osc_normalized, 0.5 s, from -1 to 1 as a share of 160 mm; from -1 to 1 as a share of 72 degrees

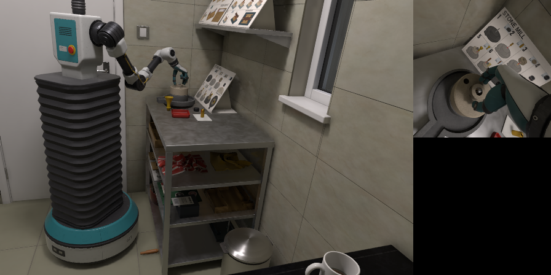R 582 -263 995, 0 0 -100, 88 -47 0, 55, tips 15 12 124, 24 81 126, 6 82 125, -10 41 66, -21 39 60. Base. Camera -1176 -1222 1390, 86 35 -36, 41 -91 8

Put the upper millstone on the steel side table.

[-0.004, -0.001, -0.073, 0.000, 0.000, 0.000, 0.40, 0.001, 0.030, 0.000, 0.000, -0.051, 0.000, 0.000, -0.050, 0.000, 0.000, 0.000, 0.000, 0.000, 0.000, 0.000, 0.000, 0.000, 0.000]
